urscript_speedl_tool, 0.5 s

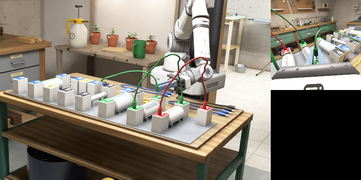R 125 437 1575, -87 20 -46, -46 1 89, 13. Base. Camera 1424, 2 28 96, 100 -6 0

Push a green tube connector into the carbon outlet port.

speedl(in_tool([-0.006, 0.002, -0.008, 0.31, 0.35, -0.05]), a=5)
rq_move(255)
set_base([0.000, 0.000, 0.000])
